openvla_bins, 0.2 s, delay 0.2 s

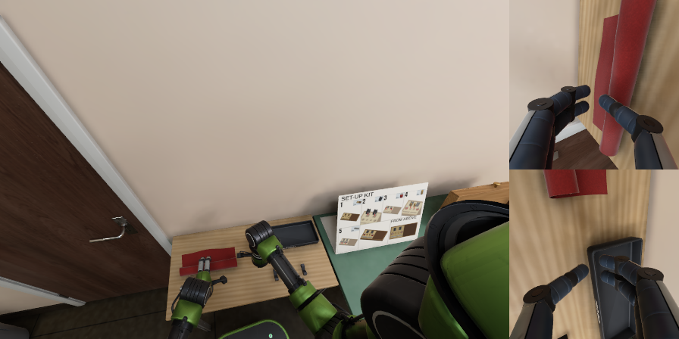R 13 354 889, -6 31 95, -13 -94 30, 14, tips 0 -16 145, 12 15 146, -12 15 146. L -195 389 857, -11 -22 97, 9 97 23, 11, tips 0 15 146, 12 -13 147, -12 -13 146. Base. Camera 1828, 0 -66 -75

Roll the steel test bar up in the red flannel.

128 128 128 128 128 128 27 128 128 128 128 128 128 128 128 128 126 127 144 128 127 129 22 128 128 128 128 128 128 128 128 128 128 128 128
